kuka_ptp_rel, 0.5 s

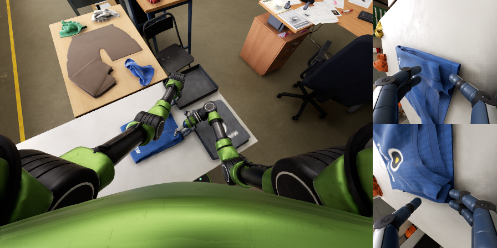R joints -11 4 79 76 -103 82, 389 28 55, -29 54 -79, 32 -72 -61, 54, tips 0 -35 146, 12 36 147, -12 35 147. L joints -19 35 45 -4 -83 139, 584 131 53, -33 62 -71, 36 -61 -70, 54, tips 0 37 145, 12 -34 147, -12 -34 146. Torso joints 698. Base. Head -1 66. Camera 94 -2 880, 40 -1 -92, -2 -100 0

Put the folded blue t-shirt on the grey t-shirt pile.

R: PTP_REL {A1 -2.75, A2 -3.11, A3 15.10, A4 -10.57, A5 3.78, A6 14.81}
R: GRIP(52.8)
R: SET_thumb({thumb_x 0.0, thumb_y -2.5, thumb_z -1.0})
R: SET_index({index_x 0.0, index_y -1.2, index_z 0.0})
R: SET_middle({middle_x 0.0, middle_y -0.5, middle_z 0.0})
L: PTP_REL {A1 3.32, A2 -7.31, A3 20.32, A4 11.13, A5 -2.58, A6 -3.63}
L: GRIP(53.9)
L: SET_thumb({thumb_x 0.0, thumb_y -2.0, thumb_z 0.0})
